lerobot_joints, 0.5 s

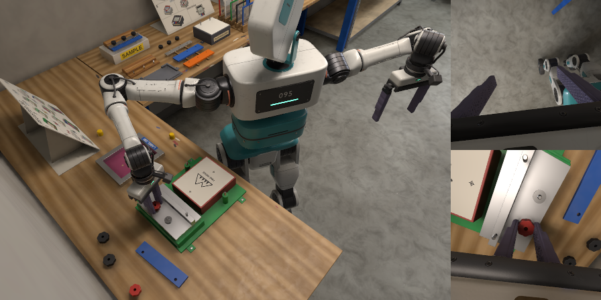R joints 73 111 -78 122 -86 84 145, 258 -500 83, 0 0 -100, 72 -69 0, 32. L joints 157 78 -117 123 123 -115 49, 279 349 289, 0 0 -100, 0 -100 0, 128. Torso joints 377. Base. Camera 888 -418 1026, -64 18 -75, 29 96 -2
{"right_j1.pos": 72.9, "right_j2.pos": 111.3, "right_j3.pos": -77.5, "right_j4.pos": 121.5, "right_j5.pos": -86.4, "right_j6.pos": 83.8, "right_j7.pos": 144.7, "right_grip.pos": 25, "left_j1.pos": 156.6, "left_j2.pos": 78.0, "left_j3.pos": -117.0, "left_j4.pos": 122.8, "left_j5.pos": 123.1, "left_j6.pos": -114.7, "left_j7.pos": 49.0, "left_grip.pos": 100, "t1.pos": 376.8, "forward.pos": 0.0, "left.pos": 0.0, "turn_left.pos": 0.0}

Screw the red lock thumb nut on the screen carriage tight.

{"right_j1.pos": 71.2, "right_j2.pos": 111.4, "right_j3.pos": -76.3, "right_j4.pos": 121.5, "right_j5.pos": -86.1, "right_j6.pos": 83.1, "right_j7.pos": 168.1, "right_grip.pos": 38, "left_j1.pos": 156.6, "left_j2.pos": 78.0, "left_j3.pos": -117.0, "left_j4.pos": 122.8, "left_j5.pos": 123.1, "left_j6.pos": -114.6, "left_j7.pos": 49.0, "left_grip.pos": 100, "t1.pos": 376.7, "forward.pos": -0.1, "left.pos": -0.1, "turn_left.pos": 0.0}
